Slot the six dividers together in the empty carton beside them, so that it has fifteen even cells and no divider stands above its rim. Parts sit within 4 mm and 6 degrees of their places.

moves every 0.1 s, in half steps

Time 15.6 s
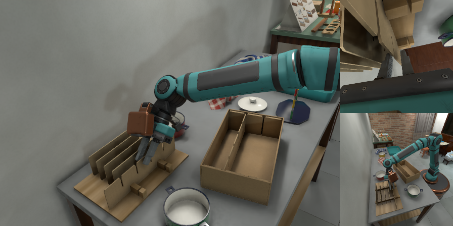C533 R468644405456570444579500439019

hold
hold
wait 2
R503482499
R503466499
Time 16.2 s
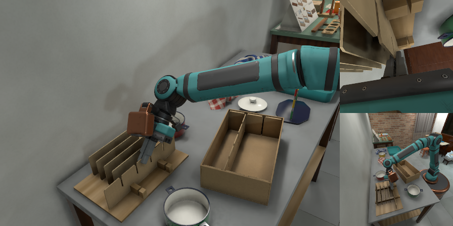C533 R468644405456570444579500439002

R503438499
R503416499
R511392501
R523382503
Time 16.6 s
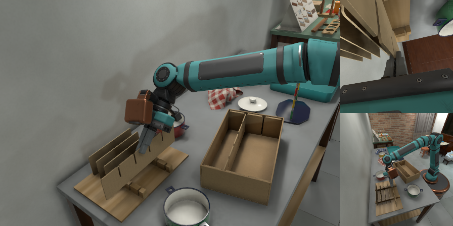C533 R468631405456570444579500439002

R557400508500496500500
R591428512500492500500
R627458517500488500500
R648480520500488500500
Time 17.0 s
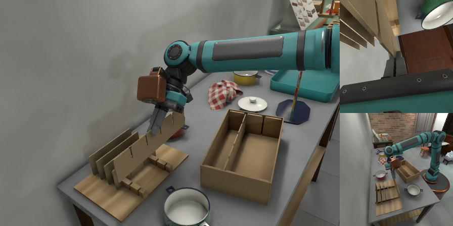C533 R481618407458570442581500441002

R661494520500488500500
R663498521500486500500
R665500522501486498500
R665500522501486498500
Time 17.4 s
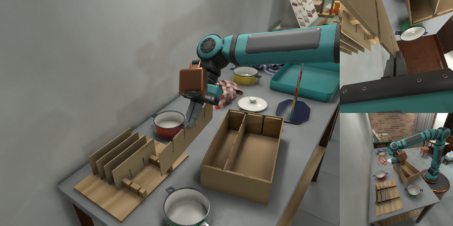C533 R508617410462570439585501447002

R666500520501486498500
R666500520501486498500
R658500518501486498500
R645502518501488498500
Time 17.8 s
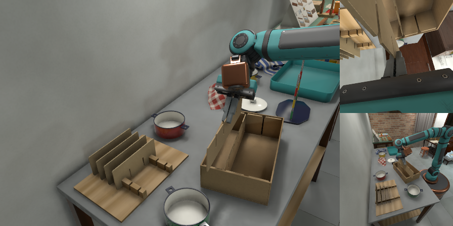C533 R535617414466570437589501454002

R621506515501488498500
R595510512
R568518509
R545522506
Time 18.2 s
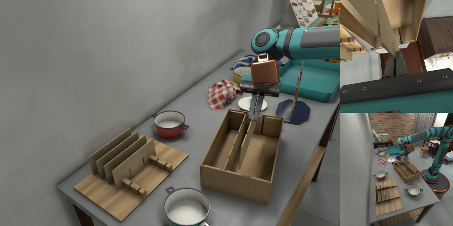C533 R553619416470570435591501458002

R526518502
R512508499
hold
hold
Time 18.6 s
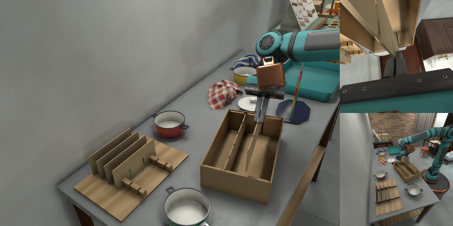C533 R556621416470570435591500459002

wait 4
R499498497
hold
hold
hold
R503502499
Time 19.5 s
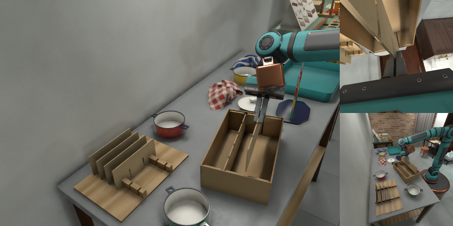C533 R556621416470570435591500459002

R503508499
R503514499
R502518496
R502520496
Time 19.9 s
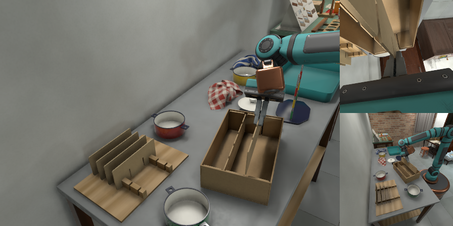C533 R556624416470570435591500459002

R501522498
R503524499
R503528499
R501534498
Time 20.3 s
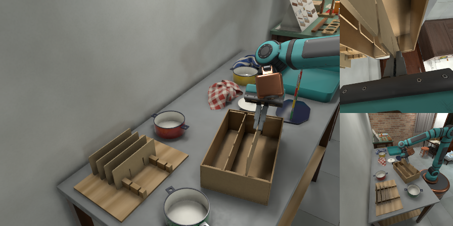C533 R556628416470570435591500459002

R501540498
R501544498
R501546498
R501548498
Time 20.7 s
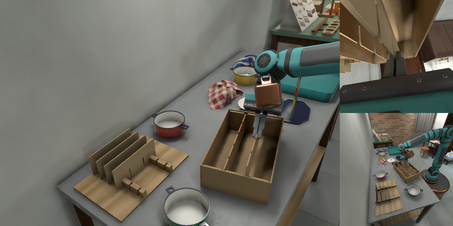C533 R556636416470570435591500459002

R501546498
R503540499
R503534499
R503524499
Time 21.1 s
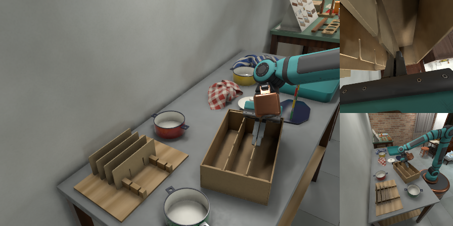C533 R556643416470570435591500459002

R501516498
R501508498
hold
hold
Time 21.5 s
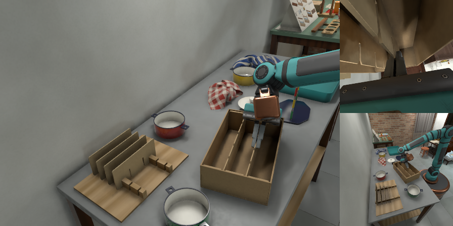C533 R556645416470570435591500459002

R501500498500500500518
hold
hold
hold
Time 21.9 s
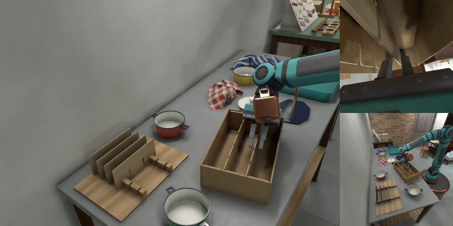C533 R556645416470570435591500459020

R501494498
R501484498
R498468499
R492442498
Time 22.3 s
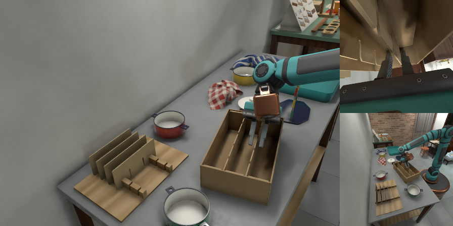C533 R556642416470570435591500459020

R477426497
R443430497500502500500
R407452496497506501500
R372474493496510503500
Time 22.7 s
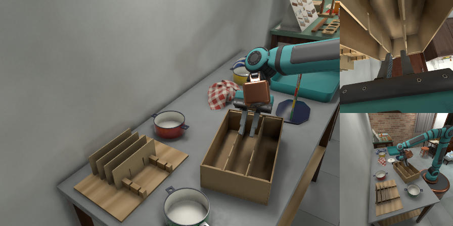C533 R545632416469570436590500457020

R353488492496512503500
R342494491496512503500
R337498491496512503500
R335498491495512504500
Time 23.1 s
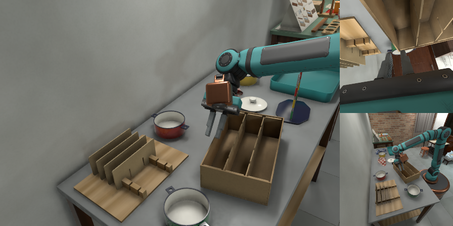C533 R519631415465569436587500451020

R335498491495514504500
R336498492495514504500
R336498492495514504500
R337496491495512504500
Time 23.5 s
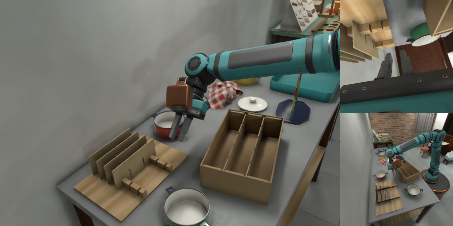C533 R491631414459566437583499445020

R341498493497512505500
R359502493498512504500
R381506494498510504500
R416512496498508504500
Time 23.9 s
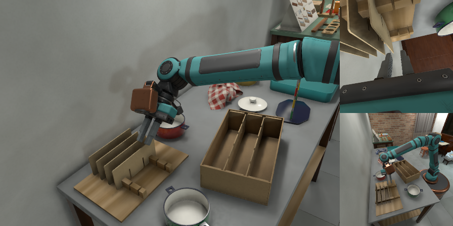C533 R468632413455565439580500440020

R447518497
R475516500
hold
hold
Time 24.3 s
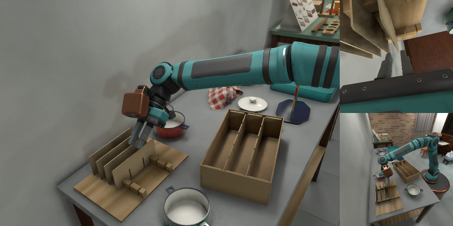C533 R463635413453565440579500439020

hold
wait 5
R502504496
R499512493
R495524488
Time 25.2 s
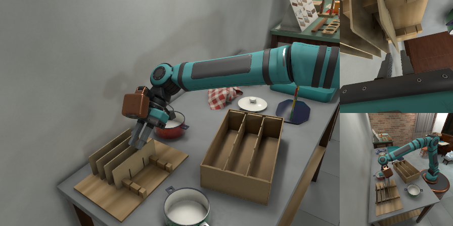C533 R463636413453564440579500439020

R491532486
R493532487
R495528488
R498522492
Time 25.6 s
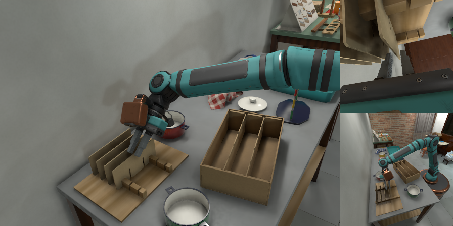C533 R461641411453564440579500439020

R497518494
hold
hold
R503498499
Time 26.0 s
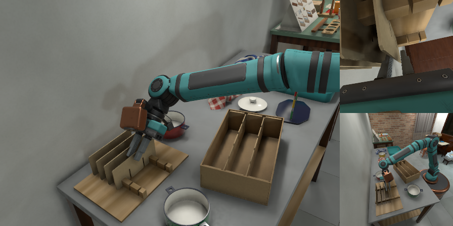C533 R460644410453564440579500439020

R503498499500500500480
hold
hold
hold
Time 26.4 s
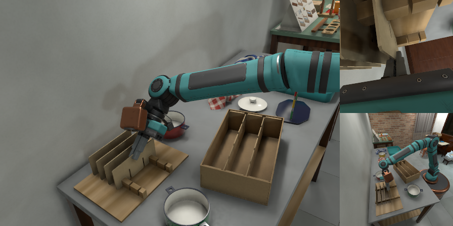C533 R461644410453564440579500439002

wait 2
R503484499
R503468499
R503440499
R503418499
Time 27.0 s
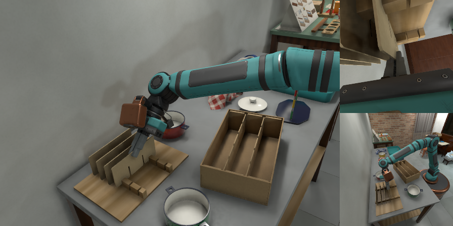C533 R461640410453565440579500439002

R508396502
R516386504
R529402509499502502500
R542428511500508500500
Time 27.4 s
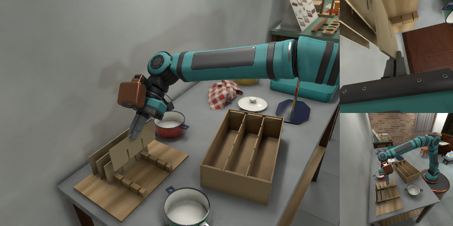C533 R463623411453565440579500439002

R552458516500520500500
R563476522500534500500
R587486533500546500500
R613492539500552500500
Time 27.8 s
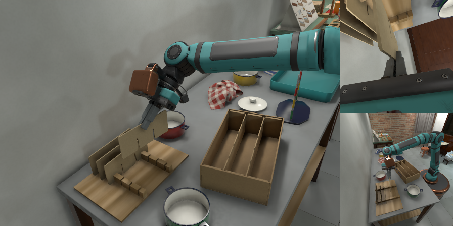C533 R473618414444564448568500427002

R634496546500556500500
R646498550502558501500
R649500552503560499500
R651500553501560498500
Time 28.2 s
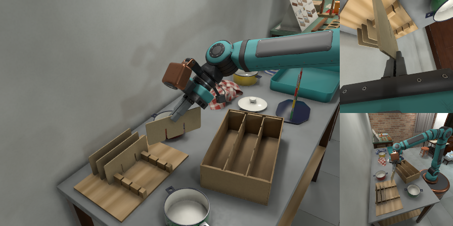C533 R496617422429564469540500409002

R651500553501560498500
R651500553501560498500
R653498554501562498500
R654498552501562498500
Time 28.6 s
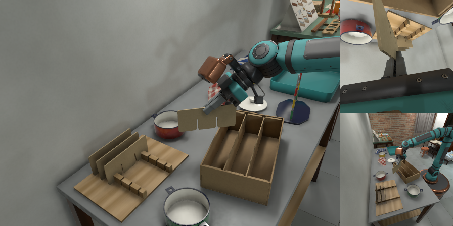C533 R521617431423564495506499400002

R648498549503558499500
R636498547503554499500
R610500540501552498500
R583500531501548498500
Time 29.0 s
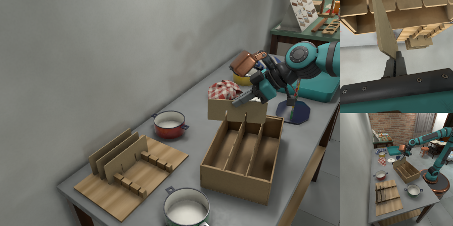C533 R544618439426564519474499403002

R565502523501534498500
R558506519501520498500
R547514514
R536520510500504500500
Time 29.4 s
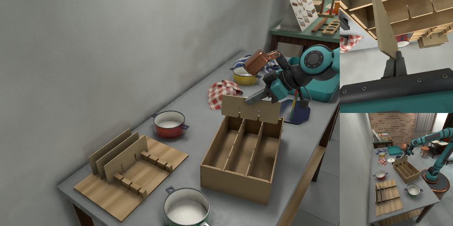C533 R554619443430564531460500408002

R520516504
R510508503
hold
hold
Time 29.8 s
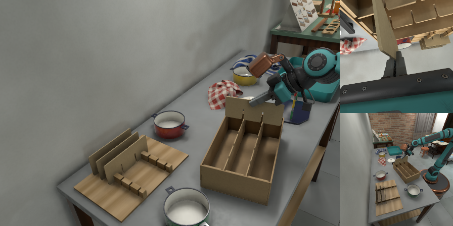C533 R557621444430564531459500409002

hold
R503502499
R503508499
R503516499
R501520498
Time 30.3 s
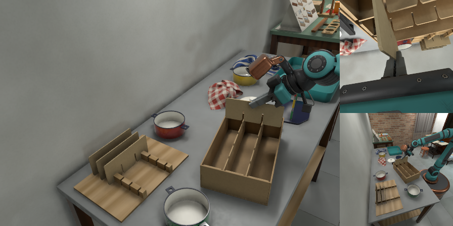C533 R557623444430564531459500409002

R501524498
R501526498
R501532498
R501540498
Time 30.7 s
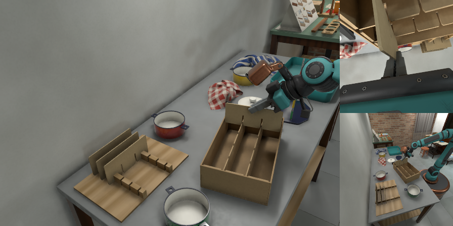C533 R557628444430564531459500409002

R503546499
R503548499
R503550499
R501550498
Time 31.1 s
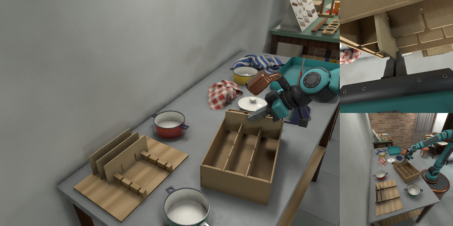C533 R557637444430564531459500409002

R501548498
R501542498
R503532499
R503522499
